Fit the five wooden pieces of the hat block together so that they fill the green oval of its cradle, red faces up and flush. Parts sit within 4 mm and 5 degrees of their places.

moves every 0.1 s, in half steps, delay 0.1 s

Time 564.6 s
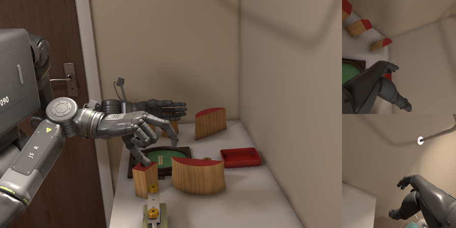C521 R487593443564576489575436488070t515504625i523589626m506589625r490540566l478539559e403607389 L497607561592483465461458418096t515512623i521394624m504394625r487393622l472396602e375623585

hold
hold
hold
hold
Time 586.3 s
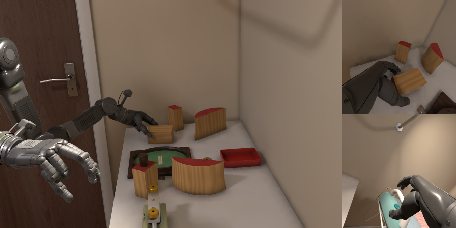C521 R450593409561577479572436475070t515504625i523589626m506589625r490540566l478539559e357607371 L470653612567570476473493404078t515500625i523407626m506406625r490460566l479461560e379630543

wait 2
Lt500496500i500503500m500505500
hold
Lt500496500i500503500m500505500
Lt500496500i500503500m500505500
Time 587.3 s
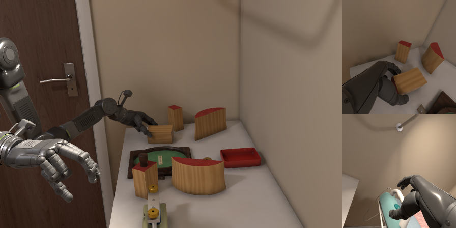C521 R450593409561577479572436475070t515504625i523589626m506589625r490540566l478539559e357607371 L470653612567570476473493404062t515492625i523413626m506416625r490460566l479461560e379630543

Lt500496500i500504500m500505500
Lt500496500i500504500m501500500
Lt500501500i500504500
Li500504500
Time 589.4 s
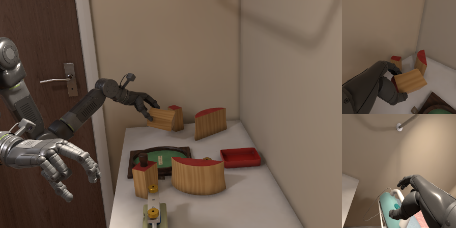C521 R450593409561577479572436475070t515504625i523589626m506589625r490540566l478539559e357607371 L474631604554583491462515409050t515486624i524421625m506420625r491459557l479459551e380630546

L527488440544526529500e503498512
L529488440542526531500t505458487r500498499e518496500
L529488440542526533500e523494507
L529490442540526533500e524490517
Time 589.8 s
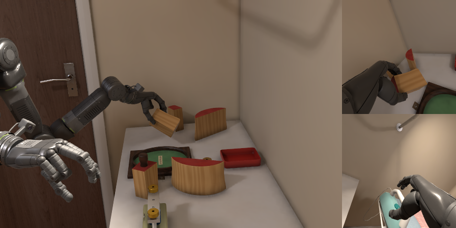C521 R450593409561577479572436475070t515504625i523589626m506589625r490540566l478539559e357607371 L480629592534593512441531425050t515486624i524421625m506420625r490457556l478458551e383629548

L529492440539526536500e533488520
L527490442535526536500
L527492442533526538500
L529492440533526542500
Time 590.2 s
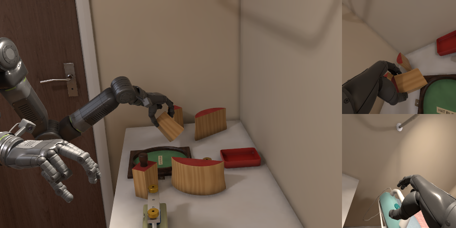C521 R450593409561577479572436475070t515504625i523589626m506589625r490540566l478539559e357607371 L485628581513593534420530448050t516486625i524421625m506420625r490457555l478458551e391626552

L527492442531524543500
L527494442529524543500
L527498442526522545500
L526502447524520545500
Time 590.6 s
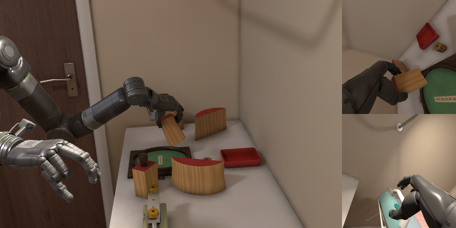C521 R450593409561577479572436475070t515504625i523589626m506589625r490540566l478539559e357607371 L490627571494585552407514467050t516486625i524421625m506420625r490457555l478458551e400622552

L522510453521518540500
L516518464514512531500
L507524475508508519500
L502522486505504509500t502458486
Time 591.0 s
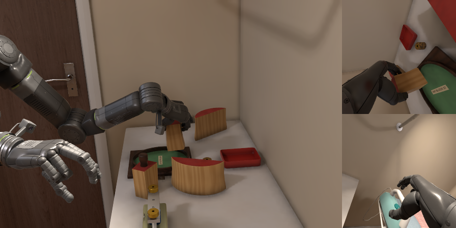C521 R450593409561577479572436475070t515504625i523589626m506589625r490540566l478539559e357607371 L494630561477571567403488479050t516486625i524421625m506420625r490457555l478458551e412617547

L500512496
L500502498
L498498498498500500500
L498498498
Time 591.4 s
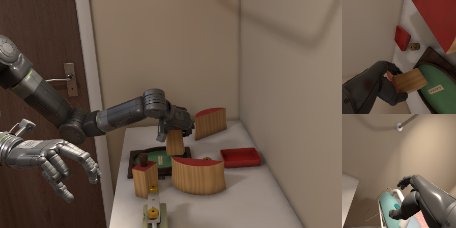C521 R450593409561577479572436475070t515504625i523589626m506589625r490540566l478539559e357607371 L495633560476569568403486480050t516486624i524421625m506420625r490457555l478458551e412617546

L498496500500500500500
hold
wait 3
L496496498
hold
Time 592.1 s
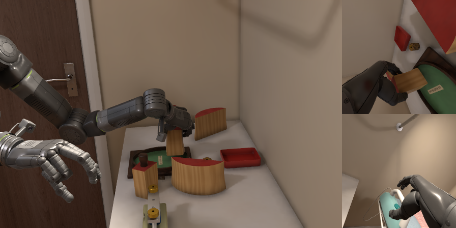C521 R450593409561577479572436475070t515504625i523589626m506589625r490540566l478539559e357607371 L495633560476569568403486480050t516486624i524421625m506420625r490457555l478458551e412617546

hold
hold
L500504500500502498500
L500510500498502498500
L498514500496504497500
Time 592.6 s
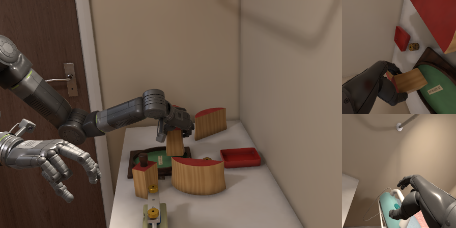C521 R450593409561577479572436475070t515504625i523589626m506589625r490540566l478539559e357607371 L495634560477570568403486481050t516486624i524421625m506420625r490457555l478458551e411617546

L500516498496504497500
L500514498498502496500
L502514500
L502512500
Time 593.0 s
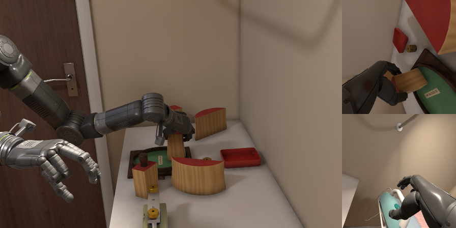C521 R450593409561577479572436475070t515504625i523589626m506589625r490540566l478539559e357607371 L495637560480572566402488483050t516486624i524421625m506420625r490457555l478458551e410618547

L502510500
L500506498
L500502498
hold
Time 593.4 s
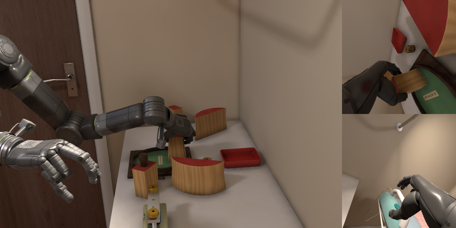C521 R450593409561577479572436475070t515504625i523589626m506589625r490540566l478539559e357607371 L496640560480572567402488483050t515486624i524422625m506420625r490457555l478458551e409619546

hold
L500500500500502500500
hold
hold
L500498500
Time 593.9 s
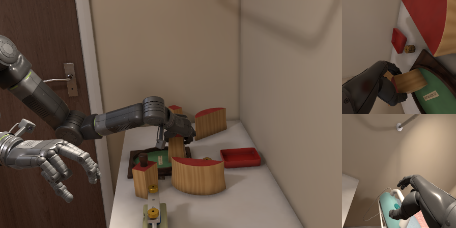C521 R450593409561577479572436475070t515504625i523589626m506589625r490540566l478539559e357607371 L496640560480572567402488484050t514487624i524422625m506420625r490457555l478458551e409619547

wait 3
Lt504463491i498520496m500520494
Lt501484498i499508499m500508498
L498498498t500501500i500499500m500499500
Li500499500
Lt500501500i500498500m500498500
Lt500501500i500498500m500498500
Lt500503500i500496500m500496500
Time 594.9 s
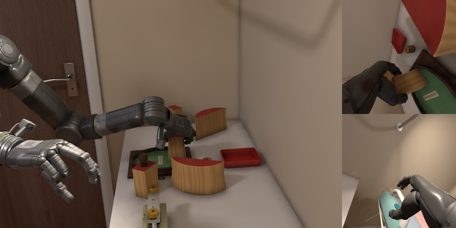C521 R450593409561577479572436475070t515504625i523589626m506589625r490540566l478539559e357607371 L496640560480572567402488484056t514490624i524420625m506418625r490457555l478458551e409619547

Lt500508500i500492500m500492500r500501502l500501501
Lt501505500i500494500m500494500r500502506l500502505
Lt501502500i500497500m500498500r500504506l500501504
Lr500502506l501501506
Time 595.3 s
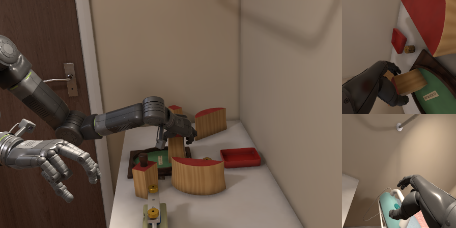C521 R450593409561577479572436475070t515504625i523589626m506589625r490540566l478539559e357607371 L496640559480572567402488484068t514496624i524413626m506412625r490458558l478459552e409619547

Lt500498500r500500504
L498496500r500499504l501501504
L498486500r500500502
L500474500
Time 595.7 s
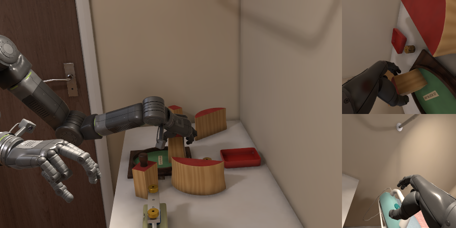C521 R450593409561577479572436475070t515504625i523589626m506589625r490540566l478539559e357607371 L496639560480572567402488484067t515494624i524412626m506412625r490460565l479461559e409619547

L500452502r500500501
L499430506498498498500
L497420527495496493500
L496424551494496487500
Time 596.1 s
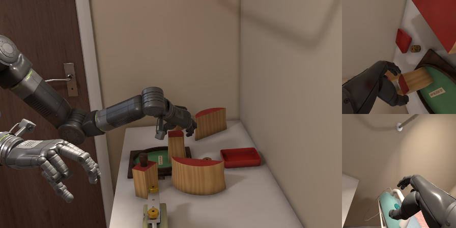C521 R450593409561577479572436475070t515504625i523589626m506589625r490540566l478539559e357607371 L496628561481573566402489484066t515494624i524412626m506412625r490460566l479461559e412616548

L495442575489494479500
L493466593487492475500
L492484604485490474500
L493492606484490472500
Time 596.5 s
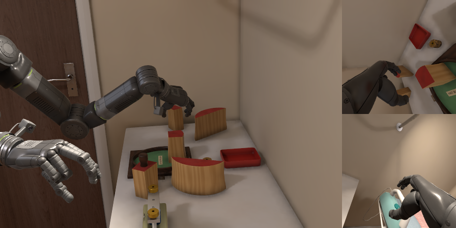C521 R450593409561577479572436475070t515504625i523589626m506589625r490540566l478539559e357607371 L495619578490580559402503479066t515494624i524412626m506412625r490460566l479461560e408615558

L493494606484490472500
L493496606485490474500
L493496608483488474500
L493498608483488474500
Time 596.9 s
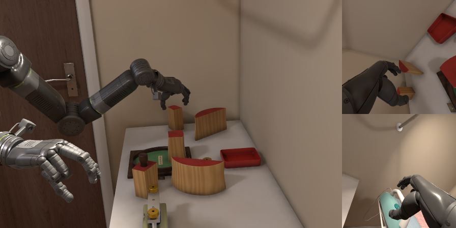C521 R450593409561577479572436475070t515504625i523589626m506589625r490540566l478539559e357607371 L495618597501587549406517472066t515494624i524412626m506412625r490460566l479461560e403616564

L493496606483488474500
L492498604481488474500
L493500606481488474500
L494506601481490476500
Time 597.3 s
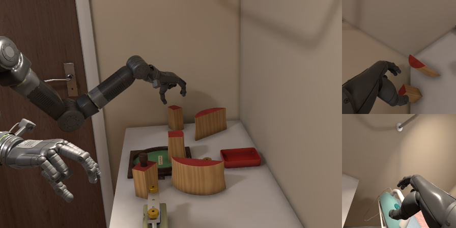C521 R450593409561577479572436475070t515504625i523589626m506589625r490540566l478539559e357607371 L494618620514592537413529460066t515494624i524412626m506412625r490460566l479461560e400614569

L494518587483490480500
L495530571486492484500
L497536545493494489500
L498534518
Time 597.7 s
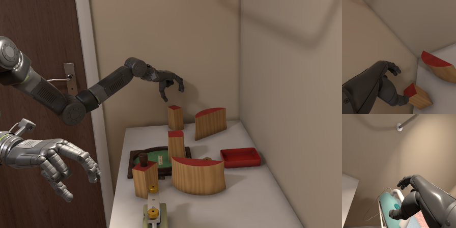C521 R450593410561577479572436475070t515504625i523589626m506589625r490540566l478539559e357607370 L493623639526593526421536450066t515494624i524413626m506412625r490460566l479461560e400610575

L498524502
L500510498500500500500
hold
hold
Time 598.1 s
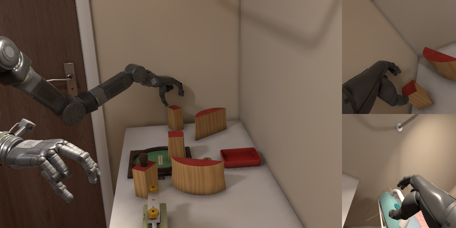C521 R450593409561577479572436475070t515504625i523589626m506589625r490540566l478539559e357607370 L493628642528593525423537448066t515494624i524413626m506412625r490460566l479461560e399611574

hold
hold
hold
L500498496
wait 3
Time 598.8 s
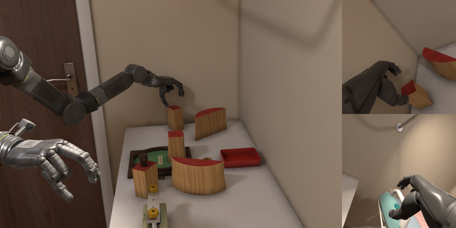C521 R450593409561577479572436475070t515504625i523589626m506589625r490540566l478539559e357607370 L494628642528593525423537448066t515494624i524413626m506412625r490460566l479461560e399611574

L500506498t500496500i500504500m500504500
L500516498t500489500m500505500r500500499l500500499
L500526498t500498500i500501500m500502500r499500500l500500501
L500532498t500492500i500504500m500504500r500500499l500500499
L498534496t500503500i500501500m500501500r500500501l500500501
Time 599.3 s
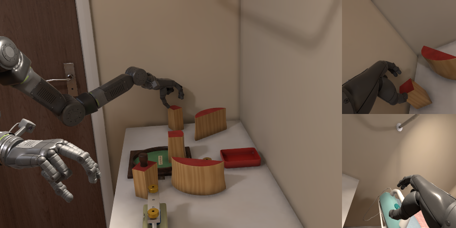C521 R450593409561577479572436475070t515504625i523589626m506589625r490540566l478539559e357607370 L494633642528593525423537448057t515488624i524415626m506416625r490460566l479461560e399612573

L498536496m500499500
L500530498m500499500
L500526496i500499500m500499500
L500514496r500500499
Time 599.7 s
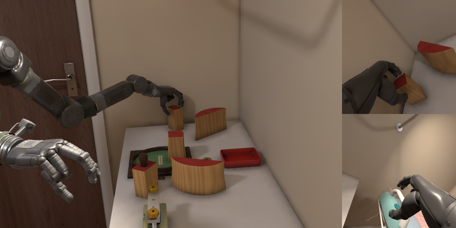C521 R450593409561577479572436475070t515504625i523589626m506589625r490540566l478539559e357607370 L493640642528593525423537448058t515490624i524417626m506416625r490460567l479461560e398613572

L500506498l500500499
hold
hold
hold
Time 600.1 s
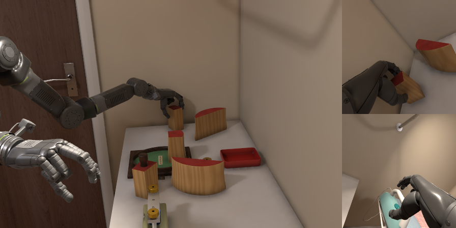C521 R450593409561577479572436475070t515504625i523589626m506589625r490540566l478539559e357607370 L494642641528593525423537448058t515490624i524416626m506416625r490460566l478461559e398613572

L498498498t500495500i500505500m500505500
hold
Lt500495500i500505500m500505500
L500496498t500496500i500505500m500505500
Lt500496500i500505500m500505500
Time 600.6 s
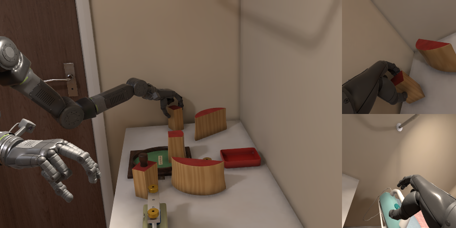C521 R450593409561577479572436475070t515504625i523589626m506589625r490540566l478539559e357607370 L493642641528593525423537448047t515485624i524423626m506422625r490460566l478461559e398613572

Lt500496500i500505500m500505500
Lt500496500i500506500m500505500
Lt500501500i500500499m500505500
Lt500493499i499504499m500503499
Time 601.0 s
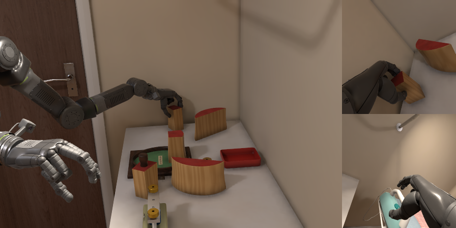C521 R450593409561577479572436475070t515504625i523589626m506589625r490540566l478539559e357607370 L493642641528593525423537448041t515483625i524426626m506427626r490460566l478461559e398613572

Lt502476494i499511497m500509496r500500498l501499498
Lt504461487i498519495m499516493r500500497
Lt504459485i498521495m499518493r500500497l501500497
L500490498t504459485i498522494m499519493r500500497l500500498
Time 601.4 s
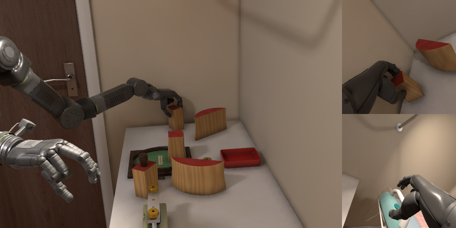C521 R450593409561577479572436475070t515504625i523589626m506589625r490540566l478539559e357607370 L493642641528593525423537448036t515480624i524428625m506429624r490460564l479460557e398613572

L500476498r500500497l500500498
L497454492500496500500t505459484r500500497l500500498
L494430481500492500500r500500497l501499498
L487428455498486502500
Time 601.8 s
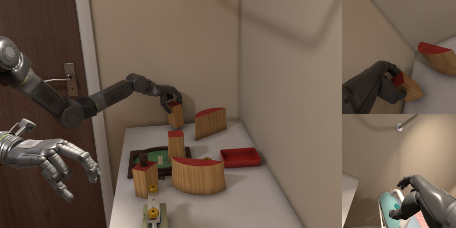C521 R450593410561577479572436475070t515504625i523589626m506589625r490540566l478539559e357607370 L493634640527593525424537446036t515480624i524429625m506430624r490460560l479460554e399614571

L477442426498476504500r500499497l500499498
L470466405497466504500
L467482395495462505500
L467492393495462505500r500499499l500499498
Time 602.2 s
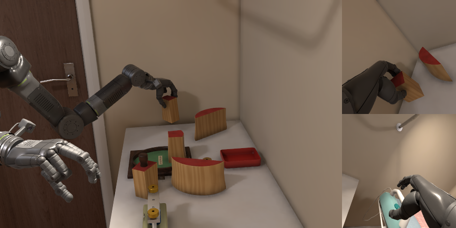C521 R450593409561577479572436475070t515504625i523589626m506589625r490540566l478539559e357607370 L488626625520594528435534432036t515480624i524429625m506430624r490459557l479459552e400619561

L466496389495460507500
L467496391495460505500e511514410
L467498391493462505500r499499499e499510440
L465498391493462505500e491508473
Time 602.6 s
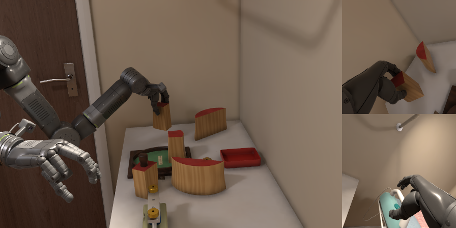C521 R450593409561577479572436475070t515504625i523589626m506589625r490540566l478539559e357607371 L479625599508596527459528413036t515480624i524429625m506430624r490458556l478458551e402624538

L463498394493460505500e492506487
L465502393493460505500e502502468
L465502393492462503500e510498436
L467504397494464503500e510494416
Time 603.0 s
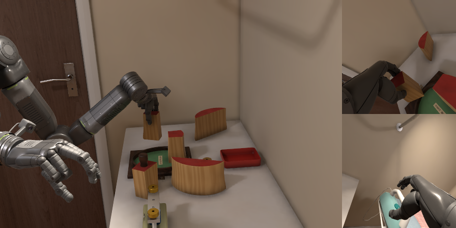C521 R450593409561577479572436475070t515504625i523589626m506589625r490540566l478539559e357607371 L471626577499597523485523404036t515480624i524429625m506430624r490458556l478458551e401625530

L471510407494468503500
L477518428494476503500
L487526457496484500500
L494524481
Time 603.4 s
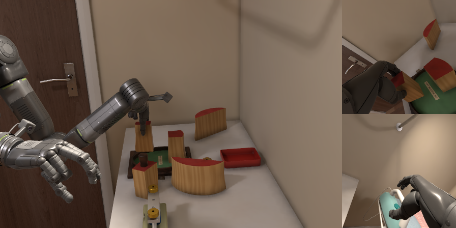C521 R450593409561577479572436475070t515504625i523589626m506589625r490540566l478539559e357607371 L466628562495598520502520402036t515480624i524429625m506430624r490458556l478458551e401624519

L497514494498498502500
hold
hold
hold
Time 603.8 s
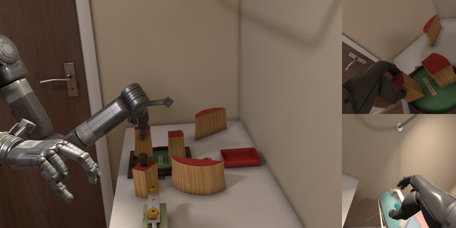C521 R450593409561577479572436475070t515504625i523589626m506589625r490540566l478539559e357607371 L466631561494598519504519402036t515480624i524429625m506430624r490458556l478458551e400624517

L498498500
hold
L498500502
L498500502
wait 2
L498504500504500498500e493506509
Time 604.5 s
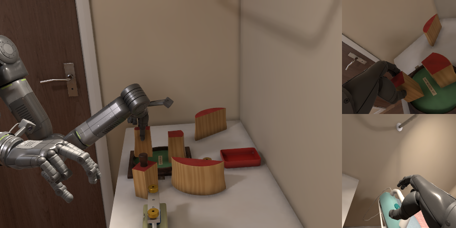C521 R450593409561577479572436475070t515504625i523589626m506589625r490540566l478539559e357607371 L466632561494598519504519402036t515480624i524429625m506430624r490458556l478458551e400625517

L496514502508498497500e484510516
L494520503510498499500
L494520503510500499500
L494520501508500497500
